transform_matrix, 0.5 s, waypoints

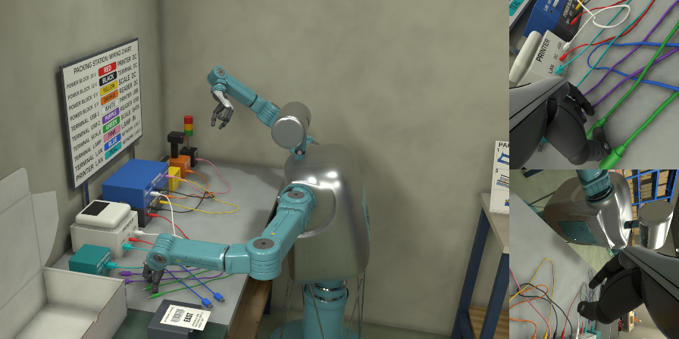R 519 -267 294, 28 50 -82, -87 50 0, 15, tips 15 26 124, 15 68 125, 6 44 74. L 526 465 0, 14 10 -98, -59 81 0, 13, tips 17 -27 106, 17 -67 108, 6 -43 75. Base. Camera -8 1701 974, 17 -90 -40, -98 -20 4
right matrix: -0.406 -0.869 0.284 0.519 -0.711 0.495 0.499 -0.267 -0.574 0.001 -0.819 0.294; gripper: 0.015; thumb: 0.015 0.026 0.124; index: 0.015 0.068 0.125; middle: 0.006 0.044 0.074
left matrix: -0.793 -0.593 0.140 0.526 -0.584 0.805 0.103 0.465 -0.173 0.000 -0.985 0.000; gripper: 0.013; thumb: 0.017 -0.027 0.106; index: 0.017 -0.067 0.108; middle: 0.006 -0.043 0.075
base: 0.000 0.000 0.000

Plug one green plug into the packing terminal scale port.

right index: 0.015 0.067 0.125
left matrix: -0.793 -0.593 0.141 0.529 -0.584 0.805 0.102 0.463 -0.174 -0.001 -0.985 -0.004; thumb: 0.017 -0.027 0.107; middle: 0.006 -0.044 0.075
